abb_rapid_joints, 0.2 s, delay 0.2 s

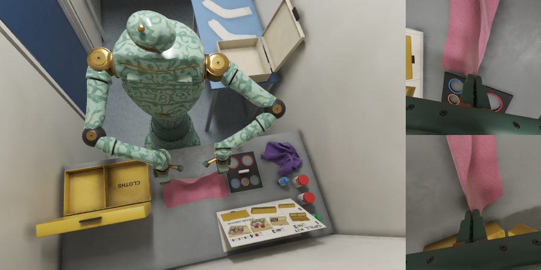R joints 77 10 -98 87 -149 87 138, 482 17 97, 28 5 -96, 94 18 28, 3. L joints 80 61 -105 117 74 -76 9, 428 297 95, 27 6 -96, -95 -17 -28, 3. Torso joints 383. Base. Camera 704 123 1304, -37 6 -93, 0 100 7
T_ROB_R: MoveAbsJ [77.1,9.7,-98.0,86.7,-148.8,86.8,138.0], vmax, fine, tool0;
T_ROB_R: g_MoveTo 2.7;
T_ROB_L: MoveAbsJ [79.8,61.4,-105.2,116.9,73.9,-76.0,9.0], vmax, fine, tool0;
T_ROB_L: g_MoveTo 2.8;
Set_torso [383.1];
Set_base [0.0,0.0,0.0];

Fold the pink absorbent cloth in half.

T_ROB_R: MoveAbsJ [72.2,12.4,-101.8,96.0,-156.2,88.0,146.4], vmax, fine, tool0;
T_ROB_R: g_MoveTo 5.5;
T_ROB_L: MoveAbsJ [72.3,62.7,-107.8,123.5,62.9,-75.9,18.1], vmax, fine, tool0;
T_ROB_L: g_MoveTo 5.8;
